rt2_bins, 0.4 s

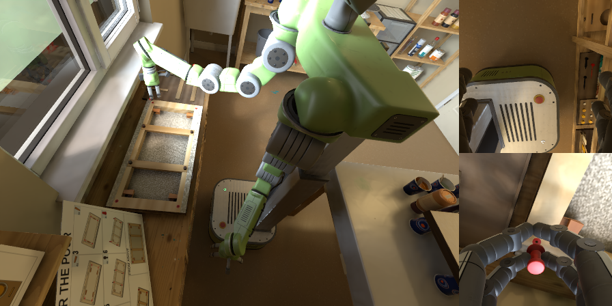R 604 -339 861, 0 0 -100, -39 92 0, 0, tips 19 -8 146, 18 4 146, -18 13 147, -18 -13 147. L 148 348 572, 0 0 -100, 99 -11 0, 126, tips 18 74 147, 18 -74 147, -18 -74 147, -18 74 147. Base. Camera 279 508 1636, -9 -57 -82, -99 -5 14

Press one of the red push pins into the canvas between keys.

0 128 128 121 128 130 128 255 128 128 128 128 128 128 128 128 128 128 128 128 128 128 128 128 128 128 0 128 128 128 128 128 128 128 128 128 128 128 128 128 128 128
